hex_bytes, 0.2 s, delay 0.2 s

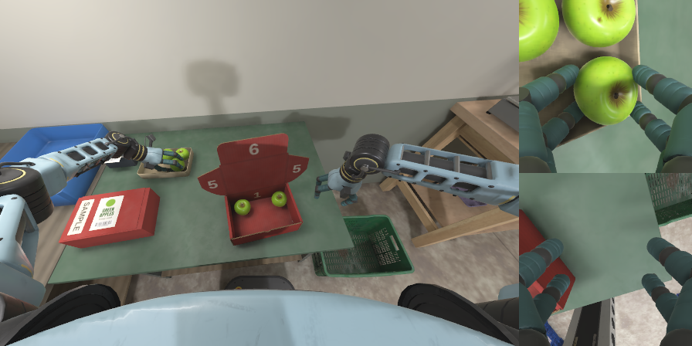R 235 507 268, -2 100 8, 96 4 -28, 70, tips 18 -43 131, 19 43 131, -19 43 131, -19 -43 131. L -362 592 457, 49 83 27, 87 -50 -6, 42, tips 19 29 130, 19 -29 131, -19 -26 131, -19 29 131. Base. Head 0 55. Camera 640, 0 82 57, 100 0 0

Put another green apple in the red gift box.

7F97FB7FC8008008005ED80080080080080080080080080080080080069C98A6E19227977CEC1B800800800800800800800800800800800800800800800800800
